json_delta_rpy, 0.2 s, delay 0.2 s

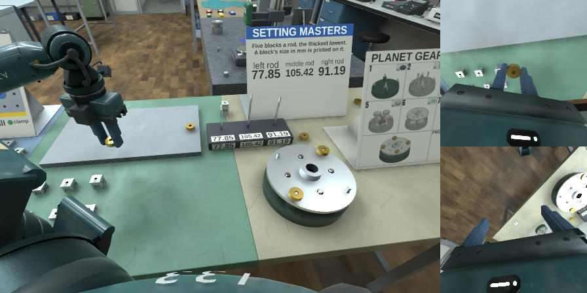R 382 -291 334, 0 0 -100, 0 100 0, 110. L 291 455 113, -1 0 -100, 29 -96 0, 28. Base. Head 30 43. Camera 101 42 444, 63 37 -69, 51 -86 0

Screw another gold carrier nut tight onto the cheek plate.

{"left": {"position": {"x": 17.5, "y": -49.9, "z": 0.2}, "rotation": {"roll": -0.4, "pitch": 0.2, "yaw": 6.3}, "grip": 0.15}}
